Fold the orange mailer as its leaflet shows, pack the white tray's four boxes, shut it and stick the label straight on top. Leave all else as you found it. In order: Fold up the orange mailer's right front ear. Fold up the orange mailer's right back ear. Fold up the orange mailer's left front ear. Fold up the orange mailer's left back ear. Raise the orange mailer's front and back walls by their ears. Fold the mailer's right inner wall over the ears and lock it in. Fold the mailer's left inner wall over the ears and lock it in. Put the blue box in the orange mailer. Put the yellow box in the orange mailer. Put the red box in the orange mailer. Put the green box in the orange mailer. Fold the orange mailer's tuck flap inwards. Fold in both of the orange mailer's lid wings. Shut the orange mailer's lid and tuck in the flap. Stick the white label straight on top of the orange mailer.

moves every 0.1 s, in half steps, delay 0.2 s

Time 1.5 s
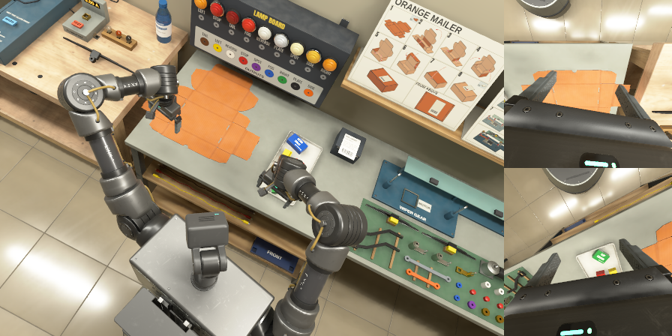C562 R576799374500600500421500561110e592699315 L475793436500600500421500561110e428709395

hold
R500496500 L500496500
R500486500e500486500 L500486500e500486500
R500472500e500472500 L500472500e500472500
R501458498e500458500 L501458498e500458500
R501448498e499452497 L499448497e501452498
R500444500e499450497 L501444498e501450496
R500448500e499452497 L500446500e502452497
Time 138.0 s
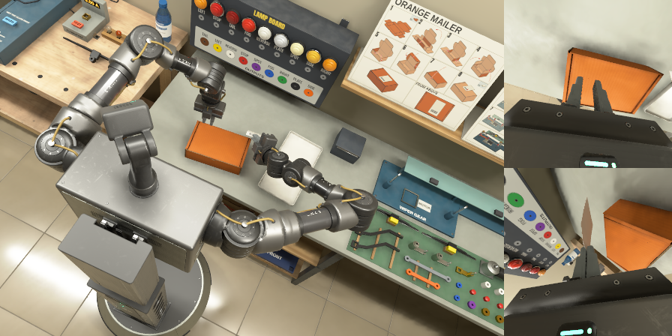C562 R551803437472553580483580442000e626745349 L514813454500600500597500474020e459714449

R381500498502496501500e445520598
R423500500e460512564
R469500499500498500500e483504525
hold
hold
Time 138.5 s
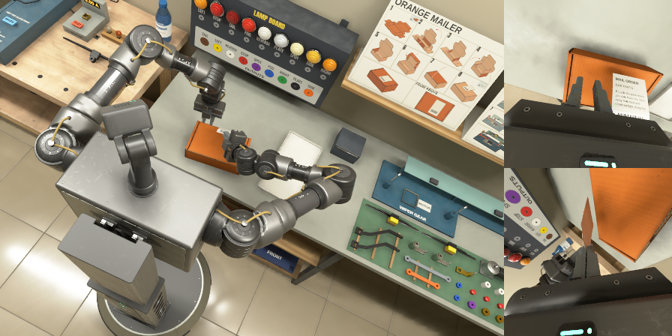C562 R531803437470552580484580442000e617749367 L514813454501600500597499474020e459714449

hold
hold
R499516502 L513504499
R502532501 L527506496
R504540498 L536508493
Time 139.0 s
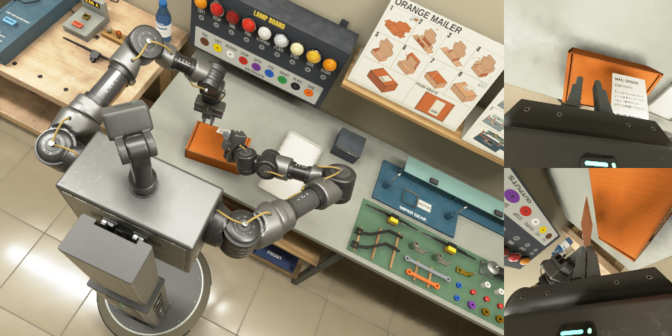C562 R531803437470552580485580442000e617750366 L515813454501600500597499475020e460715448

R502536494 L538508494502500501500
R496534485499500502500 L535510494
R491534477496500502500 L533512493
R492538476494500501500 L533514490
R495540478492500502500 L534516489
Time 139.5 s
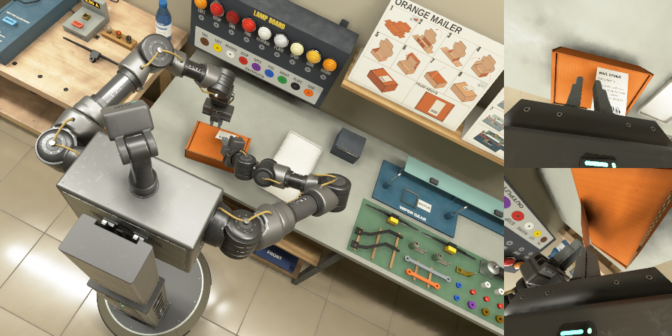C562 R531813434469553579484579441000e616760362 L524816453500600500597500474020e469718444

R497542483489500502500 L534520489
R497540486491500503500e493510503 L535522487
R497526493494500501500 L535524487
L532524488
R498500499 L520530487e519536489
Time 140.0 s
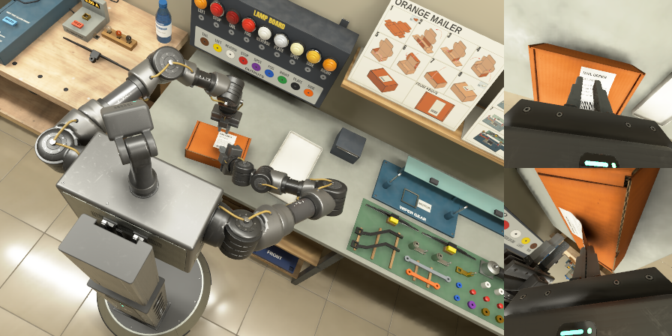C562 R530822430469558575483574436000e615764362 L532821450500600500597500475020e477724439

L507534493e508538496
L498534496e502530501
L497526501e502520501
L500514500e500514500
L500512500e501508498
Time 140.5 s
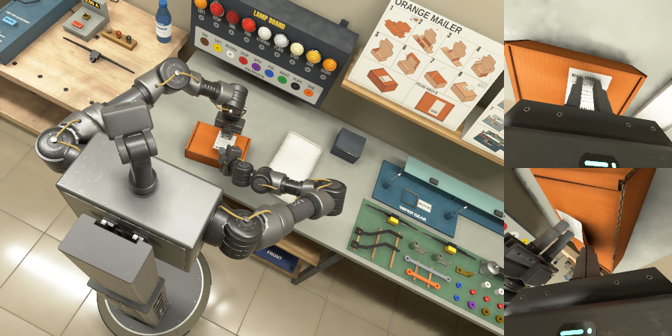C562 R530822430469558575483574436000e615764362 L535828448500600500597500474020e480731437

R500500500 Le499508497
hold
hold
hold
R500500500499500502515
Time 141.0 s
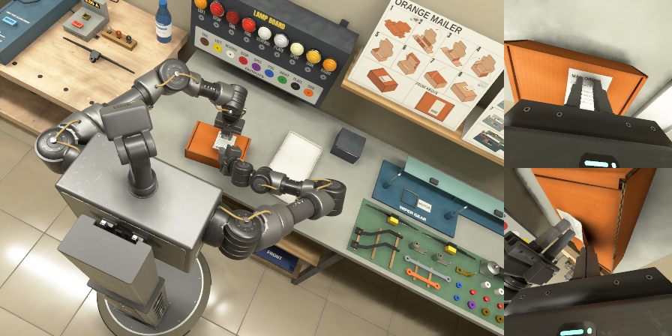C562 R530822430469558575483575436000e615764362 L535828448500600501597500474020e480731437

hold
hold
hold
R503498499
R513486484498500499500
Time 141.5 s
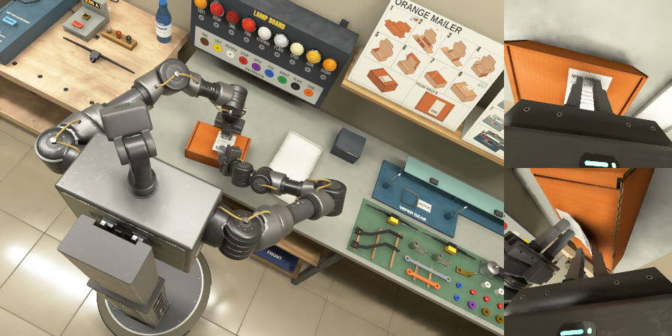C562 R530822430468558575482574435015e615764362 L535828448500600501597500474020e480731437

R525470469494500501500
R546454466486500503500
R564446473476500503500 L500508500
R581448482471500497500e531346489 L498492496
R596454489469498492500e522352478 L496476488
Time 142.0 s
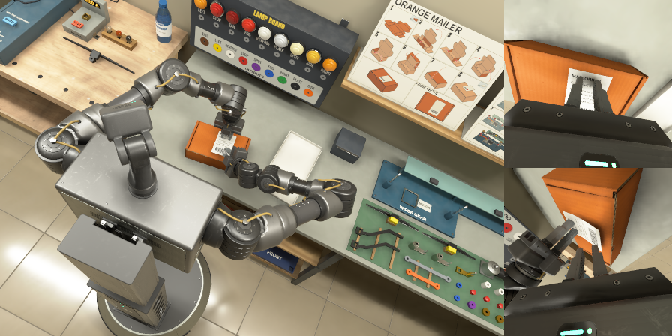C562 R537814423467563570481569430015e622749358 L535828448500600501597500474020e480731437

R606462496471498483500 L492472468
R615466500472496474500 L486484448
R619466502473496468500 L488506453
R621468506472496467500 L492526473
R620468507472496467500e487428498 L497530491
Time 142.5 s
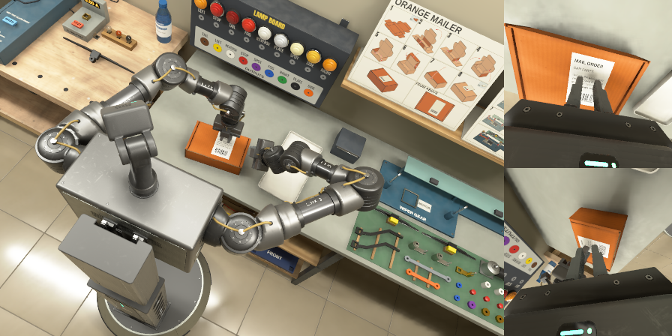C562 R563804422477582552493552415015e625720351 L533825440500600501597500474020e477728439

R613468507474496471500e483436503 L499522497
R574478504483496479500 L500510500
R532490502 L500506500
L498492496
L496476488
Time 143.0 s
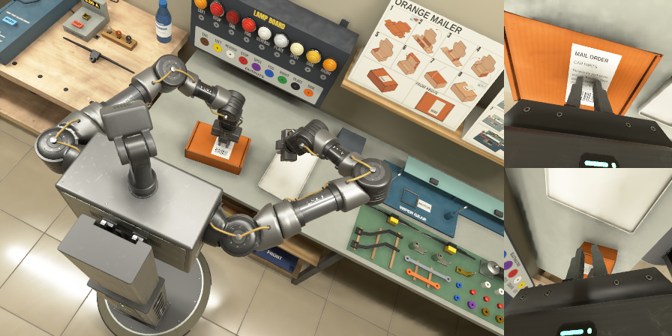C562 R584798422493593537504538407015e622708351 L532828439500600501597500475020e478730439

L492472468
L487484451
L488508453
L493524471
L498528489
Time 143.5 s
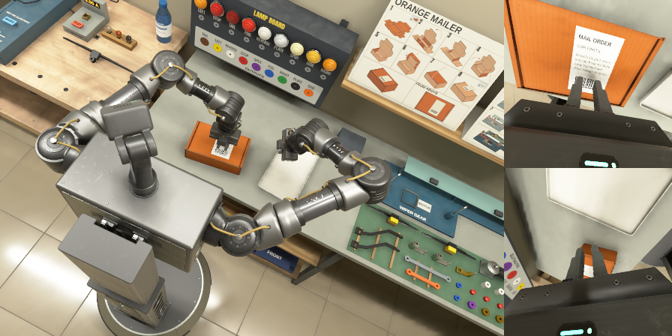C562 R585798422493593537504537407015e622708351 L530826430500600501597500475020e476728440

L499520497
L499510502
R498500499 L498504499
L500492500
L500478500
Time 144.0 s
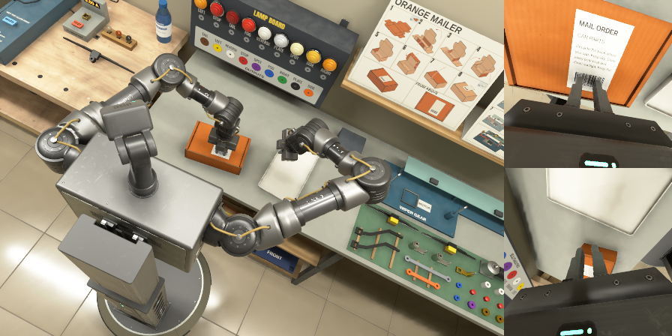C562 R585798422493593537504537407015e622708351 L530829430500600501597500475020e477731440

L499478502
hold
L498498499
hold
hold
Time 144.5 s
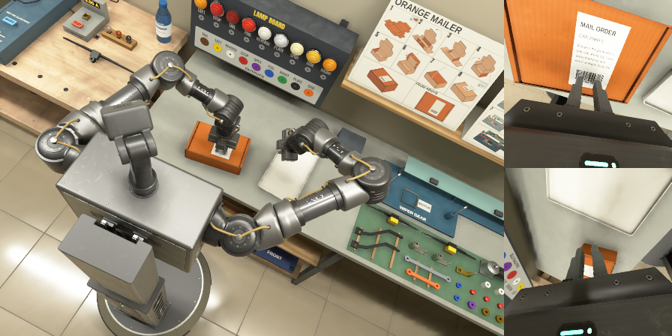C562 R585798423493593537504537407015e622708351 L530826430500600500597500474020e476728440

hold
hold
L499498497
hold
hold
hold
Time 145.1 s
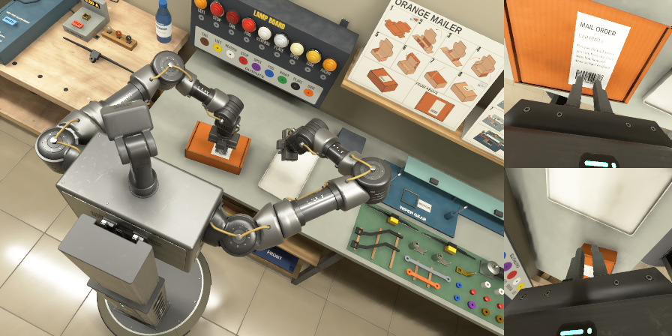C562 R585798423493593537504537407015e622708351 L530825429500600500597500474020e476728440

R500500500500500500540 L484470506500500500540
R500500500500500500540 L462444513500500500540e465450520
R498498499500500500540 L444432523502500501540
R497498498500500500540 L431442524503502499540
R498498499500500500540 L420454531506500499540
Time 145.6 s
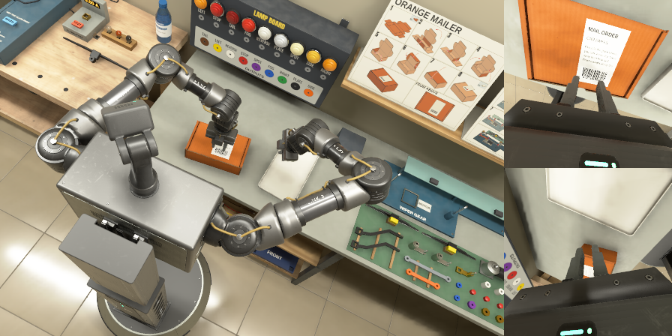C562 R585798422493593537504537407038e622709351 L522815432500600501597501474054e470721443

R500500500500500500540 L410464534507500497540
R499500502500500500540 L404470537508500498534
R499500502500502500536 L400472539508500498500
L400472539508500498500e405466524
R500500500500500500500 L399472536508500498500
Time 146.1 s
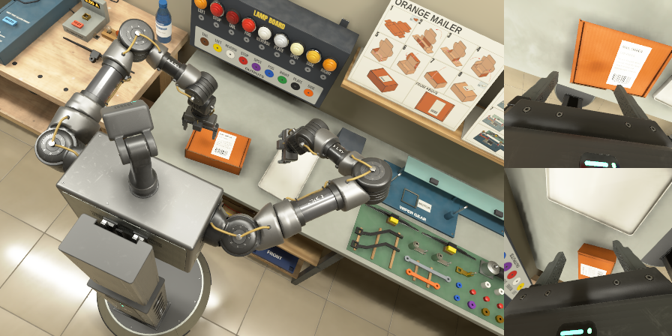C562 R585798423493593537504537407103e622708351 L502807440502600507597500474110e449712453

L399472536508500498500
L401472538507500500500
L400472539507500500500
L406474536508500498500
L437484523
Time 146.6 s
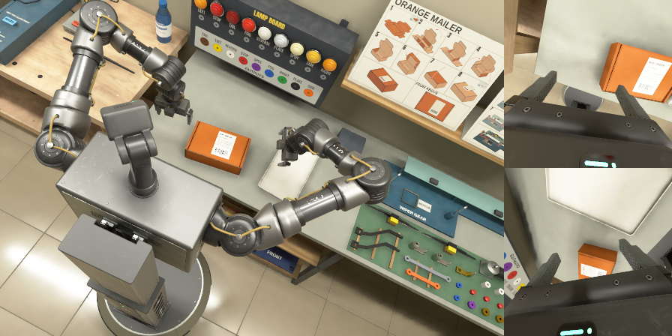C562 R585798423493593537504537407110e622709351 L477800450504599514597500474110e422705456

L476492508
hold
hold
hold
hold
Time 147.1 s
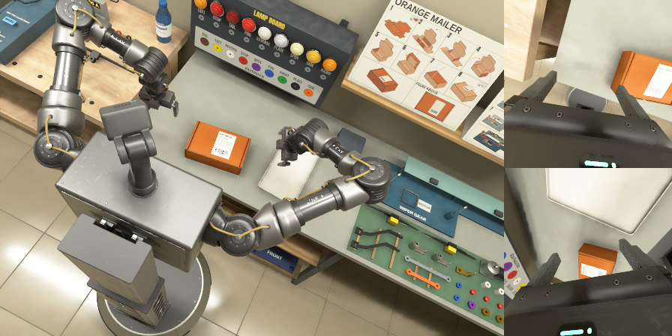C562 R585798423493593537504537407110e622708351 L469798453505599516597500474110e413704456

L497500501
R497500498 L497500501
R498500499 L498500499502500501500
hold
L500500500
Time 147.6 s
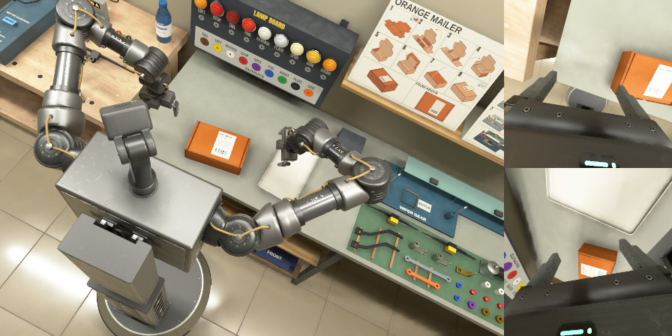C562 R584798423493593537504537407110e622708351 L469798453504598517597500474110e413704456

hold
hold
hold
hold
hold
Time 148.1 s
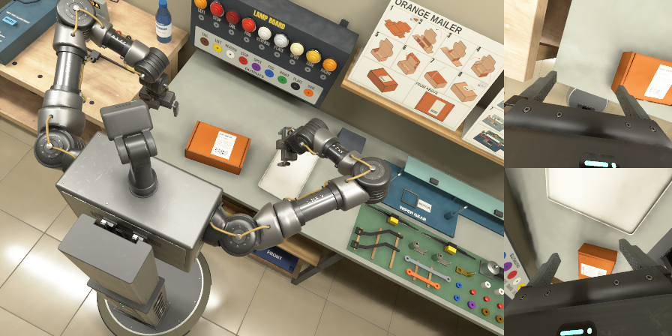C562 R584798423493593537504537407110e622708351 L469798453504598517597501474110e414704456

hold
hold
hold
hold
hold
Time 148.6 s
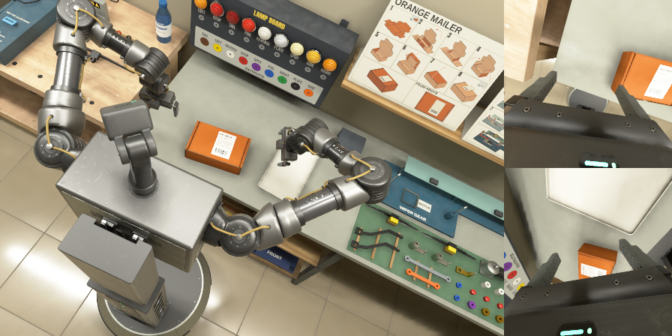C562 R584798423493593537504537407110e622708351 L469798453504598517597501474110e414704456

done
